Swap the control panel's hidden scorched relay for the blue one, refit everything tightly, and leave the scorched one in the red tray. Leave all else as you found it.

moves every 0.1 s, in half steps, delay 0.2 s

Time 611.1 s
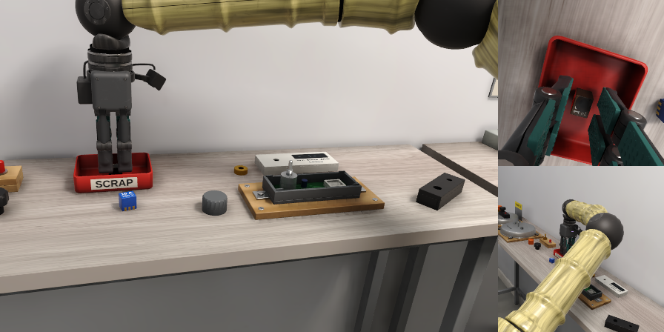C524 R449568413500600500530500405029e569498399

R532458440500482500500e538464504
R539482428500482500500e541466505
R540498426500482500500e539472506
R532514440498486499500
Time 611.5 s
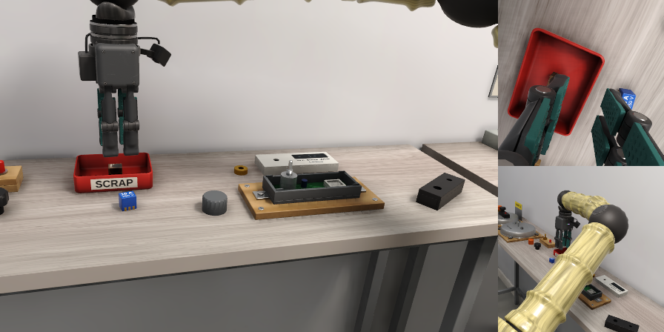C524 R455558402499600501542501409036e577490399

R518520464498490499500
R507518484
hold
hold
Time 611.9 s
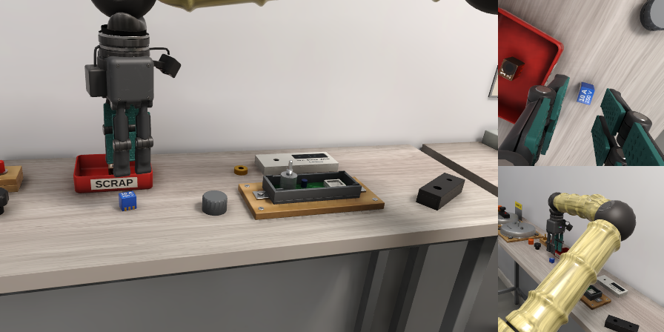C524 R460562393500600500549501413036e581488400

hold
hold
R498518495500496500500
R496536489500494500500
R497544492e492520507
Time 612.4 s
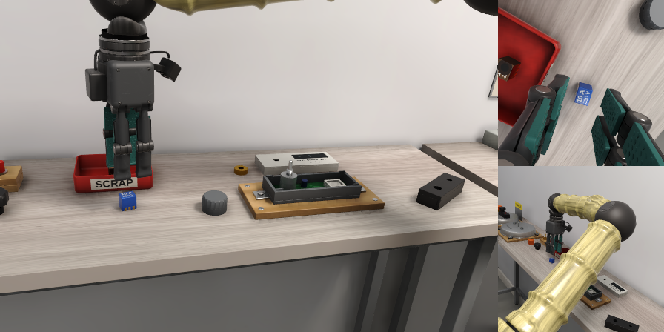C524 R460562393500600500549500413036e580488401

R499538497e495520511
R502528501
R500516500
R500506500
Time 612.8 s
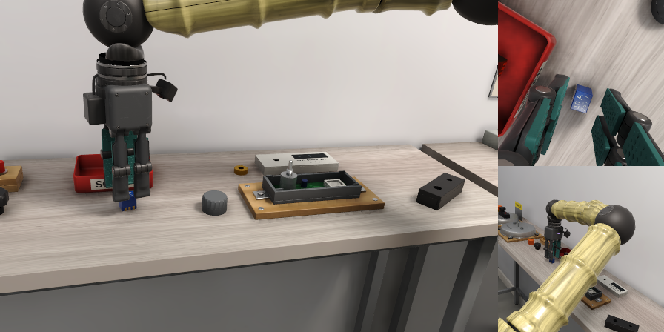C524 R460571392500600500551500414036e579492402

hold
R500500500500500500464
hold
hold
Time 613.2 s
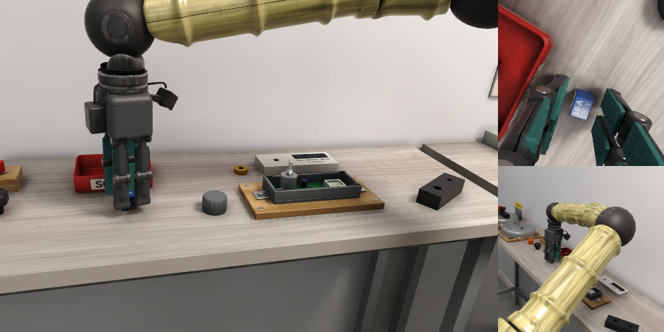C524 R460572392500600500551500414036e579492402

hold
hold
hold
R500492500
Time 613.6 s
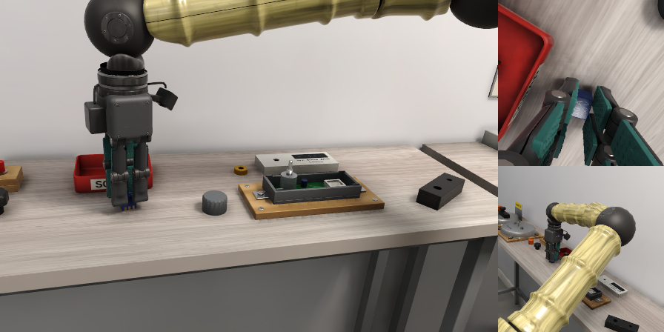C524 R460572392500600500551500414017e579492402

R502478501
R508450501500502500500
R519426502500506500500e524466491
R544420509500508500500e548462500
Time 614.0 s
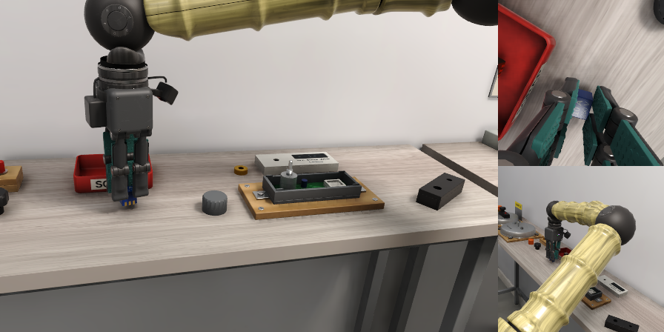C524 R460567392500600500551500414017e580489401

R570428516500508500500e572460511
R591448521498508499500e588464518
R601472524498508499500e598472522
R607490526499508497500e603482524
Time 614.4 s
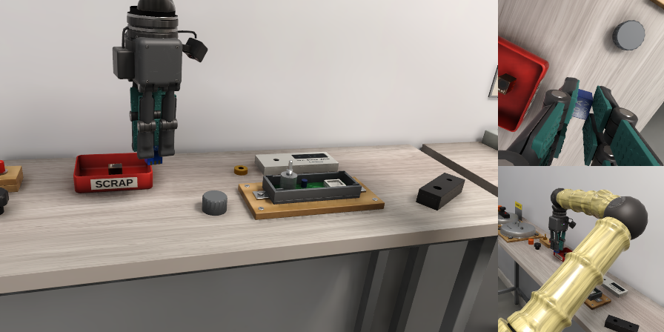C524 R474552395499600500545501411017e595481403

R609500527499508497500e603488524
R609502525499508497500e605490519
R608500524499506497500e605494515
R608502524500508500500e606498513
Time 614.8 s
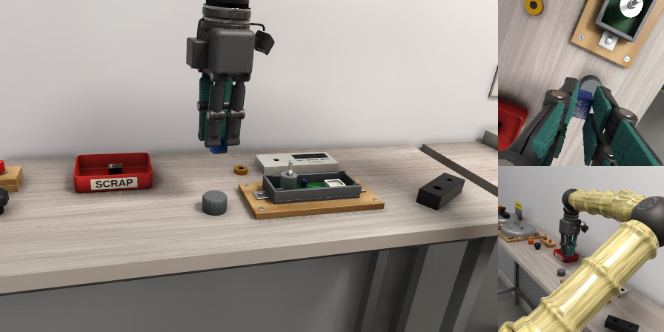C524 R498550401499600500539500408017e619477408

R609502527500508500500e608502509
R609502527499508497500e605506506
R607506526499508497500e602510502
R598524522499508497500e595516503
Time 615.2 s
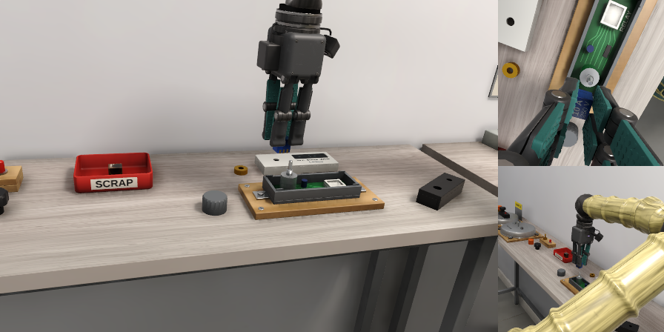C524 R522550407499600500534501406017e643478410

R584542518499506497500e578522507
R552546512501504498500e545520507
R519538506500504500500
R502522501
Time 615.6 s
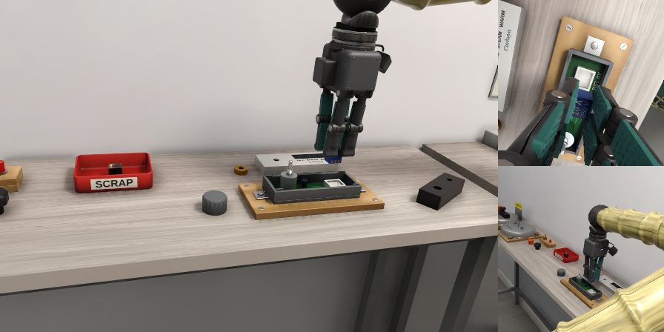C524 R540558411499600500529500404017e660482411

R500506500
hold
hold
R498500499
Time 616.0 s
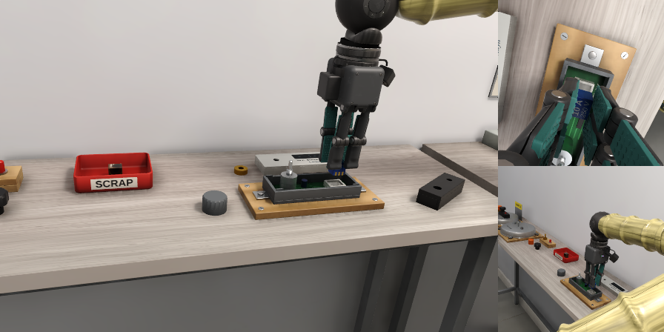C524 R540561411500600500528500404017e660483411

hold
hold
R498500499
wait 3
R500502500
R500506500
R500516500
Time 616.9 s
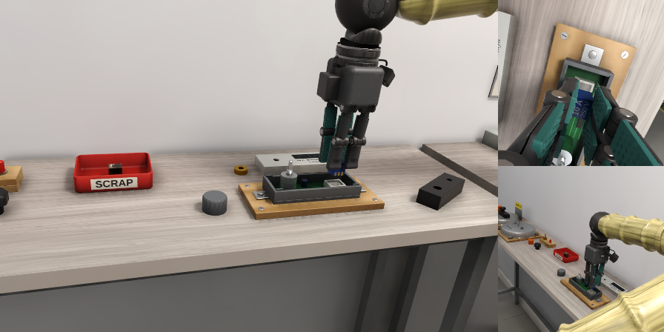C524 R540561411500600500528500404017e660483411

R500524500
R500524500
R501518498
R499510497
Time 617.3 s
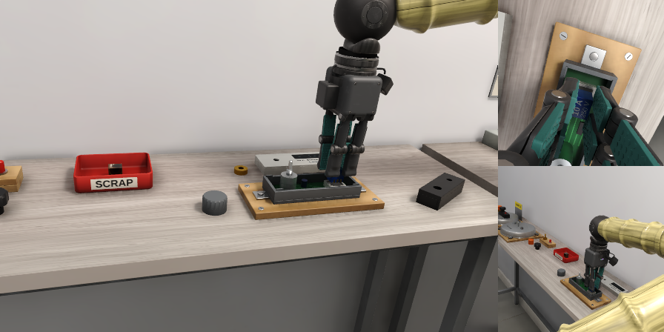C524 R540565411500600500528500404017e660484412

hold
R498506499
R498506499500500500500
hold
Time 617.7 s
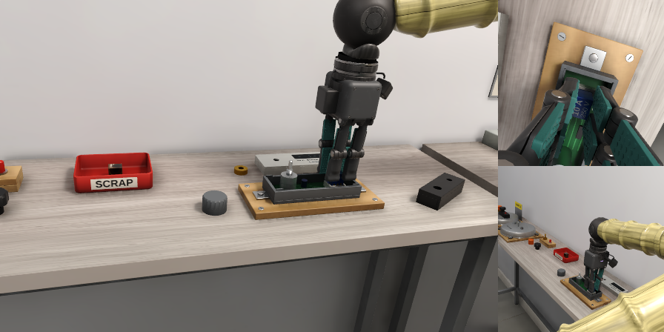C524 R540566411500600500528500404017e659484412

R498512499
R498518499
R498526499e498514510
R498534499e497518512
R498538499
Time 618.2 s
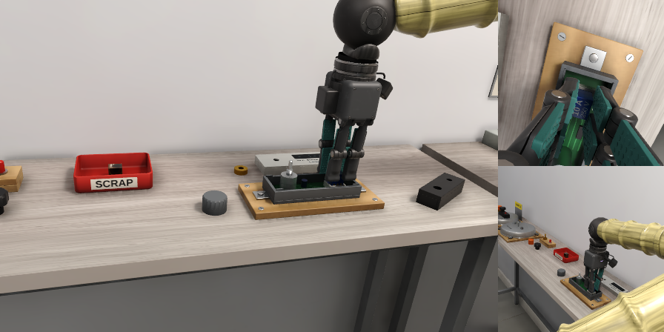C524 R540566411500600501528501404017e659484413

R498542499
R498544499
R498542499
R498532499
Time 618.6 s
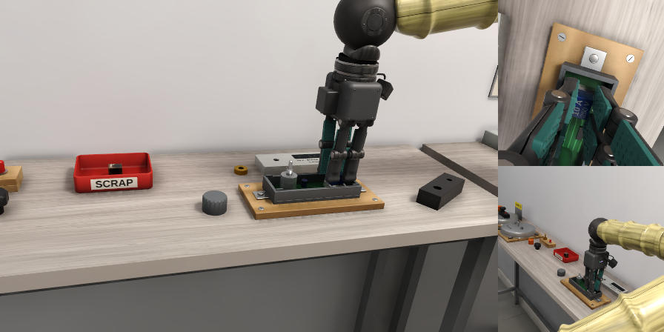C524 R540566411500600501528501404017e659484413

R498522499
R498510499
R498500499
R498496499
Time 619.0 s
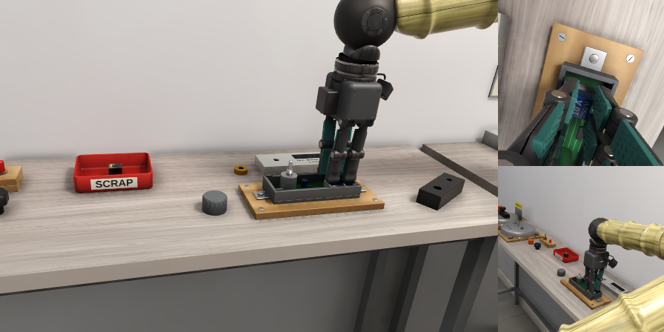C524 R540566411500600501528501404017e660484412

hold
hold
R498494499498500499510
R498494499498498499507
hold
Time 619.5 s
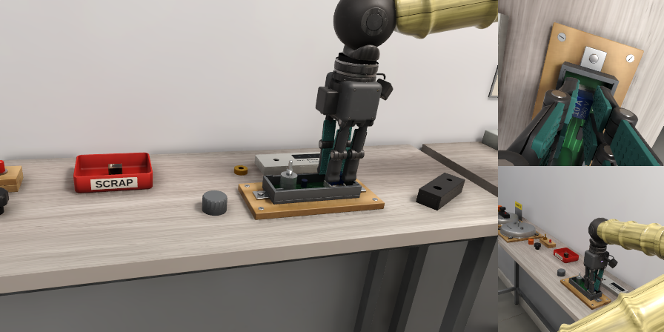C524 R540566411500600500528500404018e659484412

R499502497500500500500
R500496500
R500482500e503500499
R493474515500500500540e497502501
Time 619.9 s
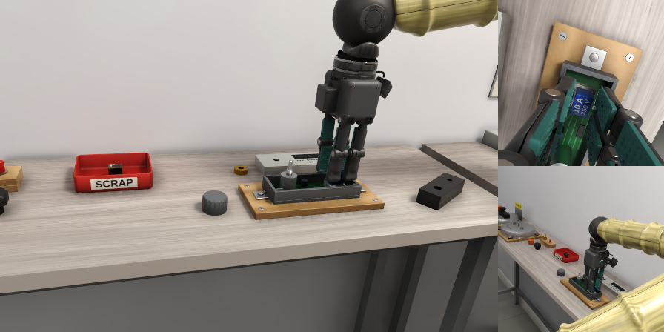C524 R540565411500600500528500404024e659483412

R481476542500500500540e485504504
R470482567500500500540e472508509
R464490585500500500524e463512514
R462498588e458516516
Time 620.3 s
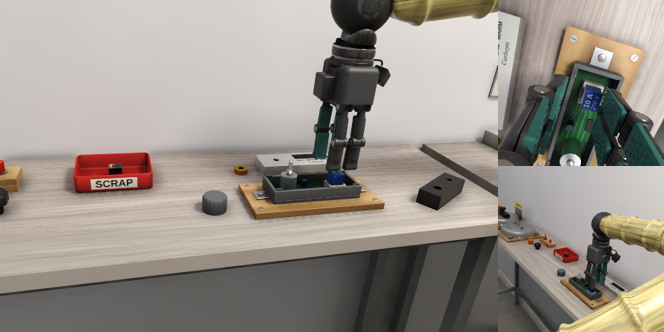C524 R537560418500600500528500404063e656484413

R463504587e458518516
R471508570e463518514
R482512545
R490512522
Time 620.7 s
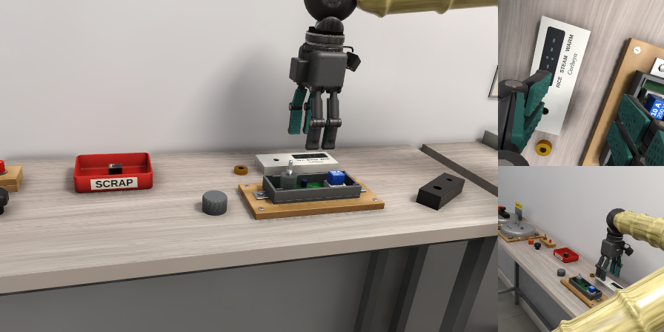C524 R529560436500600499528499404074e648488416

hold
hold
hold
R500500500
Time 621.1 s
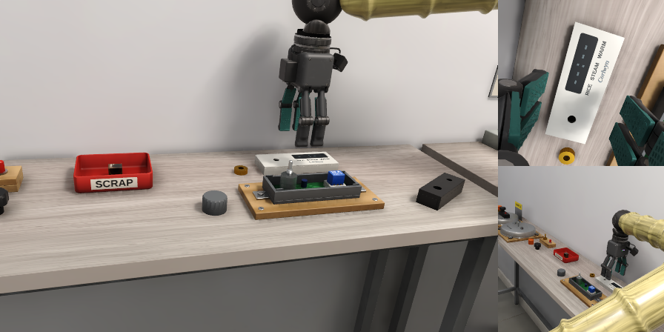C524 R528562441500600500528500404074e646489417

hold
R500512500
R500536500
R500552500
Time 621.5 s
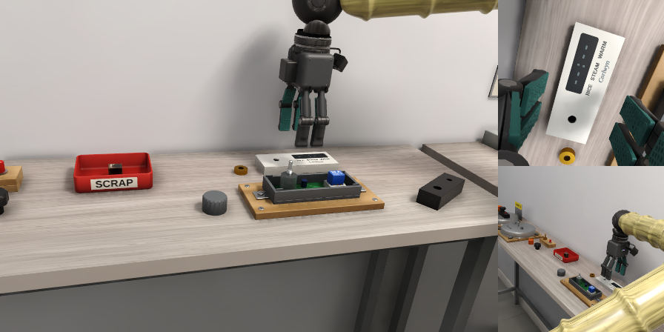C524 R528563441500600500528500404074e646489417

R498554499e496524514
R499542497
R500528500
R500512500
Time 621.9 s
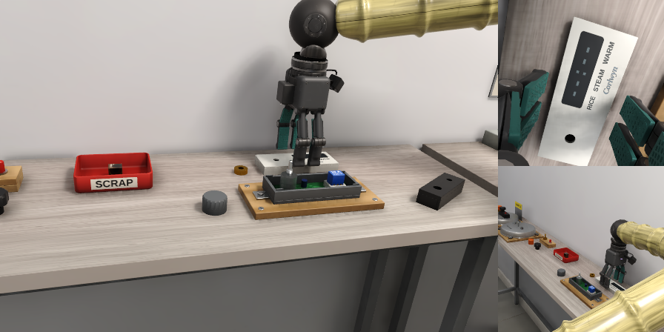C524 R528574441500600500528500404074e645494420

R500504500
hold
R500500500500500500481
hold
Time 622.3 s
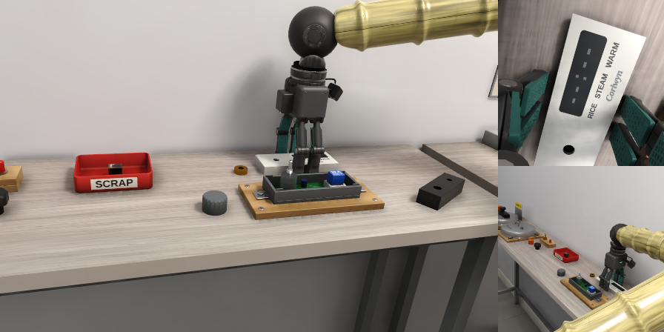C524 R528576441500600500528500404074e645494420

hold
hold
hold
R498500499500500500497
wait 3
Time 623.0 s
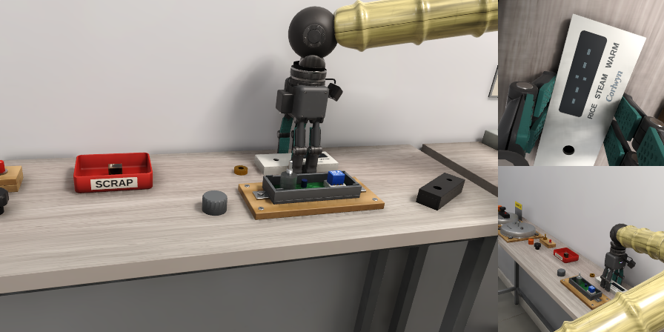C524 R527576441500600500528500404057e645494420

R501492498
R501480498
R500452496e504484491
R501428487e507474485
R502418466e512464479
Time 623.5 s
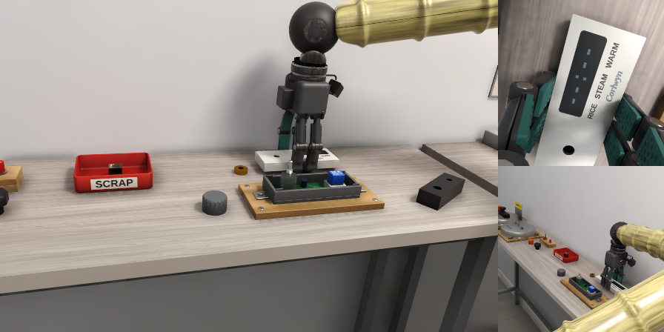C524 R528571441500600500528500404057e646492419

R505422445e513460475
R506446424e514464478
R507472407e514470480
R507492402e511474481
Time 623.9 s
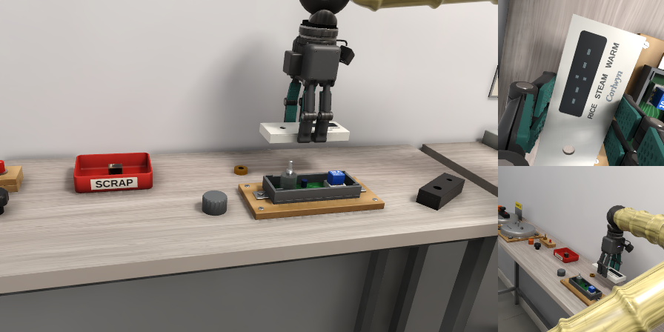C524 R529555429500600500528500404057e649484414

R507504407e507480485
R504512432e501488492
R502514461e499498497
R501510483
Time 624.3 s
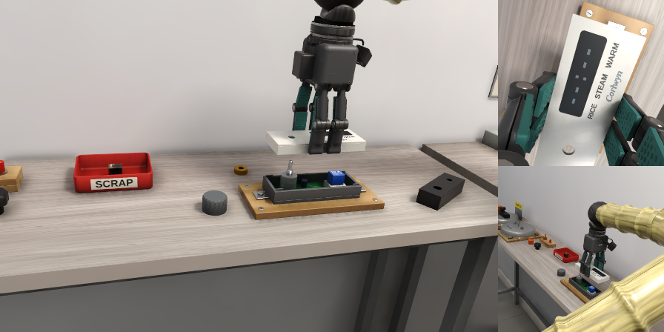C524 R530555410500600501528501404057e651479410

hold
hold
hold
R498504499
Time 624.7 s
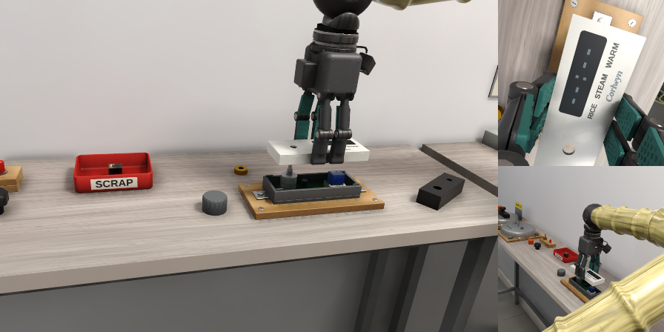C524 R531556408500600500528500404057e651479410

R498510499
R498528499
R500546500
R500542500e494516513
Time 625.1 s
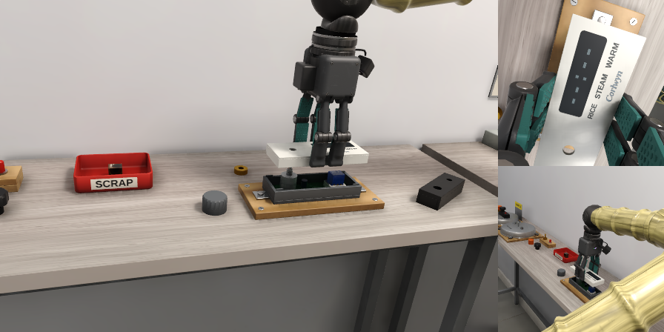C524 R530559408500600500528500404057e650480411

R500528500e495514511
R500520500
R500518500
hold
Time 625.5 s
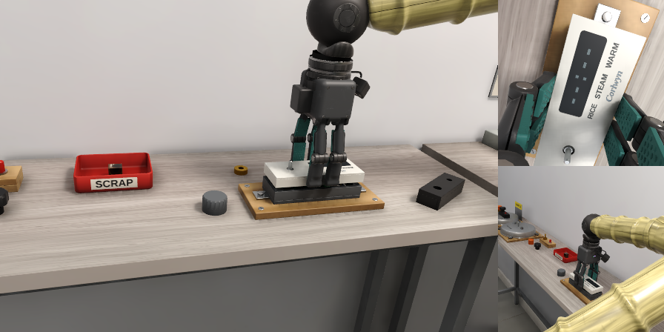C524 R530567408500600500528500404057e649483413

hold
R500504500500500500517
hold
hold
hold
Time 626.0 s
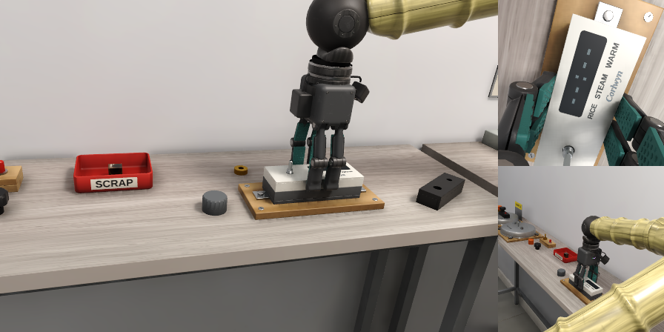C524 R530568408500600500528500404062e649483413

R499490497
R499476497
R497454501501482498463
R493430506501446498500e504504502
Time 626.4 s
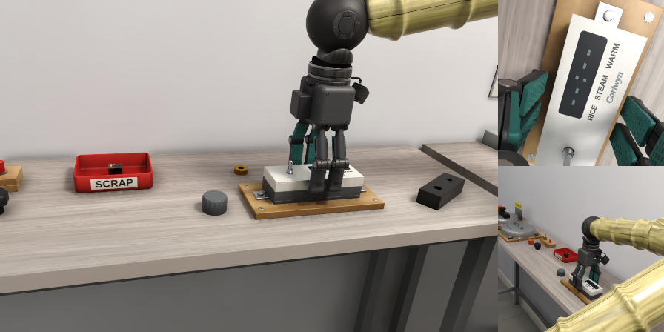C524 R530567408500600500528500404075e649482413

R480422515500420500500e493516510
R463426529500410500500e474518514
R445440539500408500500e451522517
R433464547500408500500e436532521
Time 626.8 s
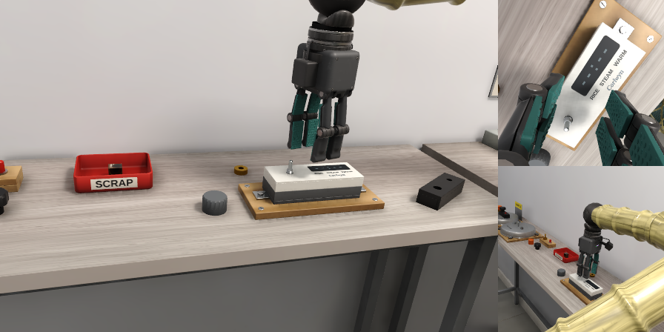C524 R527552411500600500567500426038e647484414

R427490555502408501500e426540524
R426514557502408501500e425548525
R429532551502408501500e428554524
R443558540502408501500e442562527
